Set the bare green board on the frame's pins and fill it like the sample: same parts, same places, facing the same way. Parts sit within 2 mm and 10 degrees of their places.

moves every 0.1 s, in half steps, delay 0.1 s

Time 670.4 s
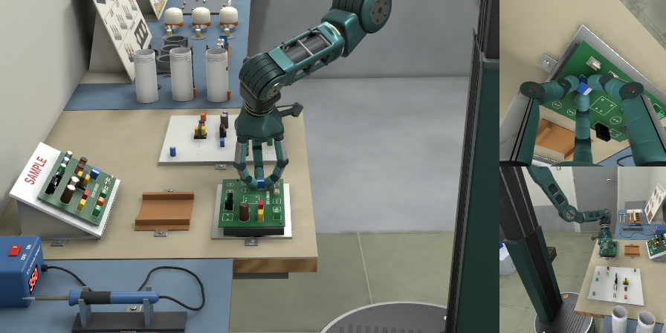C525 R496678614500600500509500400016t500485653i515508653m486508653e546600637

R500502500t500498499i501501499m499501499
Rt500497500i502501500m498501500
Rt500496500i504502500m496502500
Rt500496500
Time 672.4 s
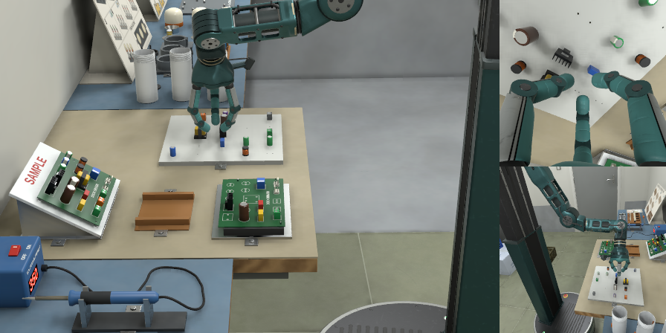C525 R471673680500600499500499400027t500479652i519511653m481511652e533597661

R468502580
R477506555502502502500
R488508531
hold
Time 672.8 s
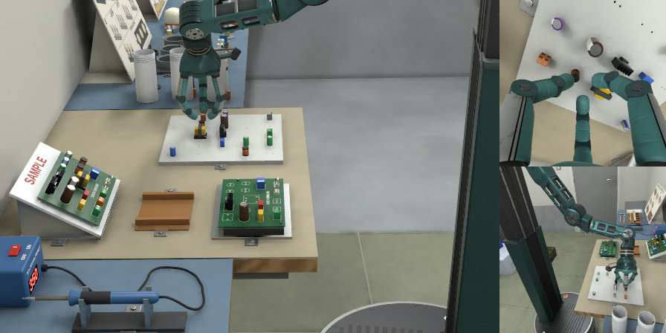C525 R464674695500600499498499400027t500479652i519511653m481511652e524592667

hold
hold
hold
R500512500t500501500i497498499m502499499
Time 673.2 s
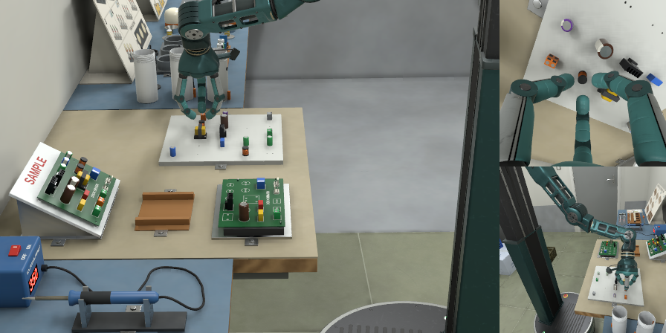C525 R464674696500600500498500400027t500479652i519511653m481511652e524592667

R500522500t500504499i493496497m507496497
R500526500t500501500i498499499m502499499
R500524500t500504499i494497498m506497498
R500514500t500499501i503502502m497502502
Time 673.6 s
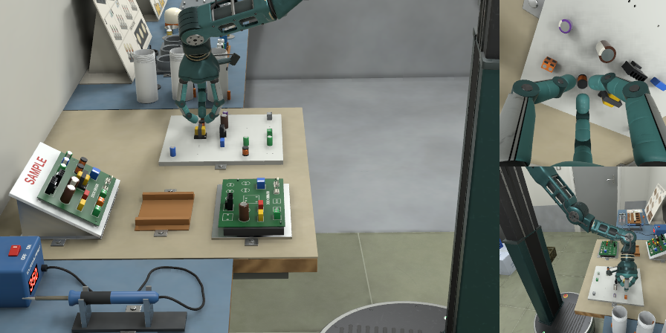C525 R464679696500600500498500400019t500481652i515509651m485509651e521590668

hold
hold
hold
Rt500505500i495497500m504498500
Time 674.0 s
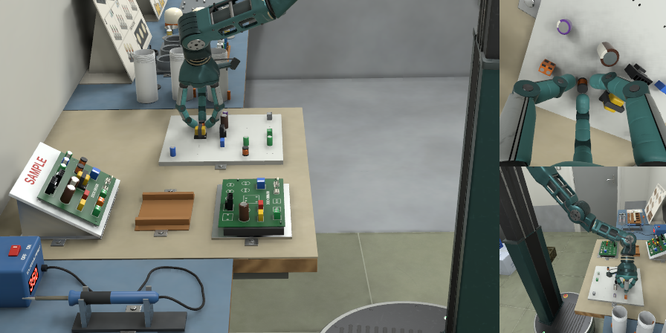C525 R464680696500600500498500400023t500480652i517510653m483510652e520589668

Ri495497500
Rt500505500i495497500m505497500
Rt500505500i495497500m505497500
Rt500505500i495497500m505497500
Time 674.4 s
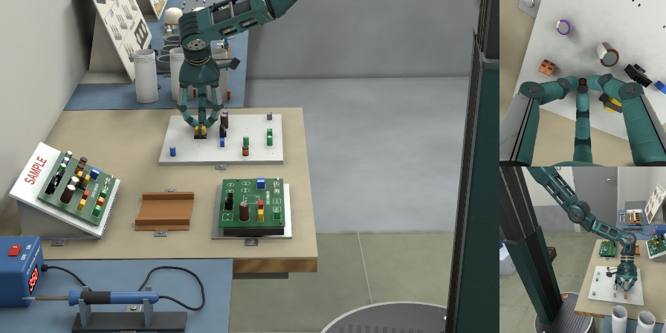C525 R464680696500600500498500400012t500486653i512507653m487507653e520589668

Rt500501499i498499499m501499499
Rt500505497i493496495m506496496
Rt500509495i488493492m511493493
Rt500511494i485492491m514492491
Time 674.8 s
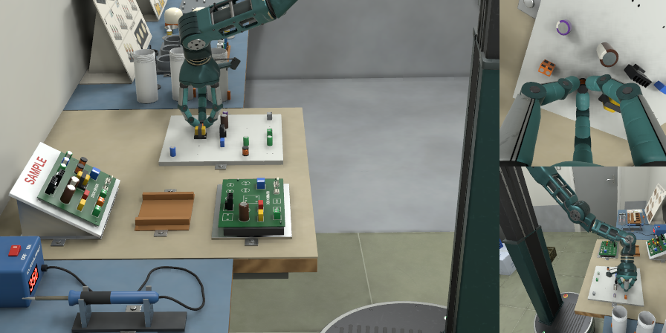C525 R464680696500600500498500400009t500487652i511506652m488507652e520589668

hold
R500500500m513492492
R500502500t500510495
R500504500
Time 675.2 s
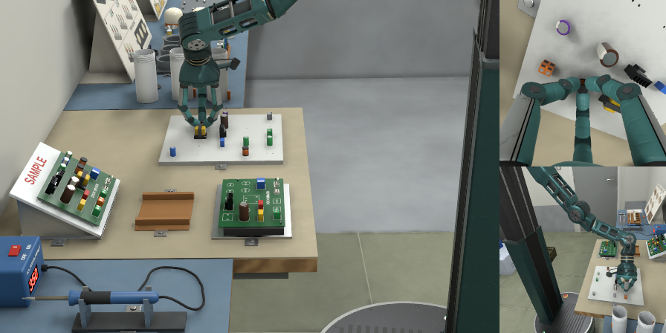C525 R464680696500600500498500400008t500487652i511506652m489506652e520589668

hold
hold
R498486500
R500468500
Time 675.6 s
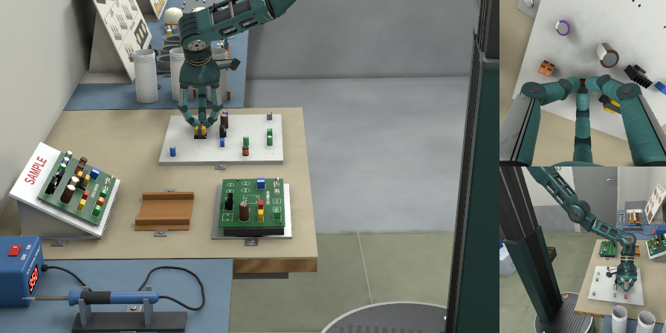C525 R464679696500600500498500400008t500487652i511506652m489506652e521590668

R502460494
R505460484
R512470459
R520484433
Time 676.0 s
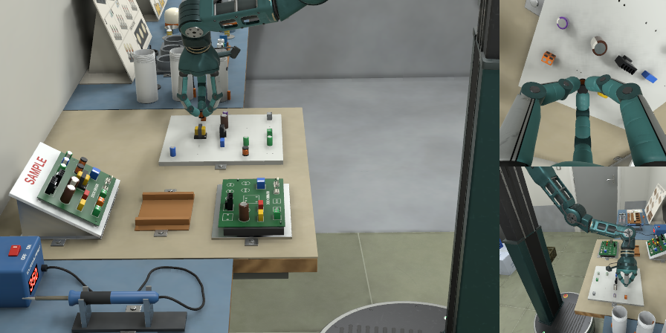C525 R465671691500600500498500400008t500487652i511506652m489506652e528595665

R527494406
R532498388
R536500380
R538502378
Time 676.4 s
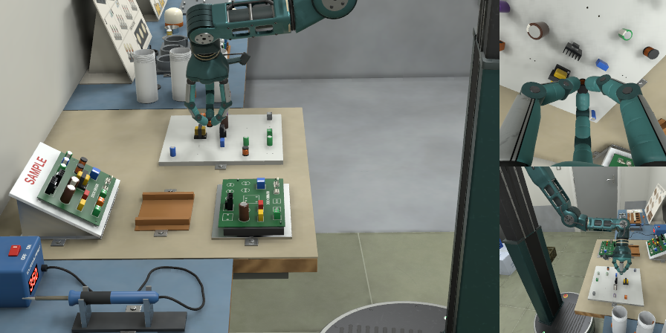C525 R472670669500600501498501400008t500487652i511506652m489506652e536599656

R536502378
R536500378
R534500380
R534502380
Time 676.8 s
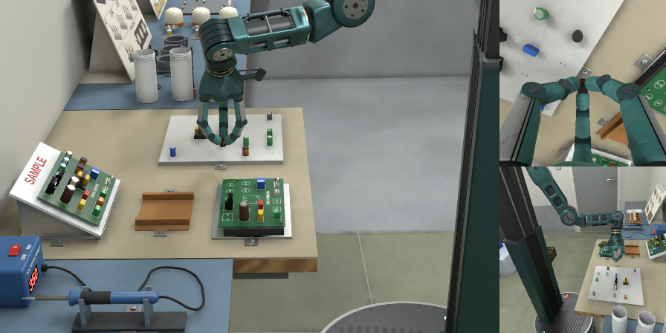C525 R480670643499600501498501400008t500487652i511506652m489506652e540600647

R536500378
R534500380
R530504394
R524510417
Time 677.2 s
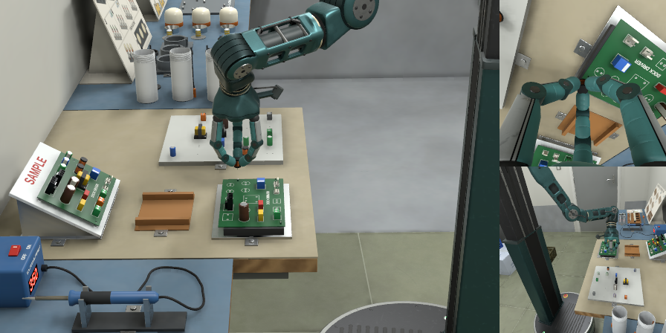C525 R487671618499600501498501400008t500487652i511506652m489506652e539597637

R515516447
R507520474
R501514490
hold
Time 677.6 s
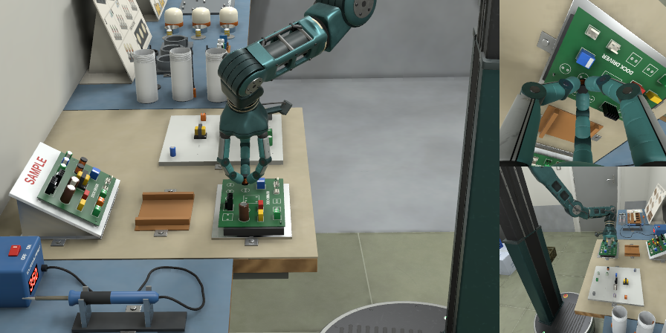C525 R489674610500600500498500400008t500487652i511506652m489506652e537595632

hold
hold
R500504502498500500500
R500508502496500502500
R500508502
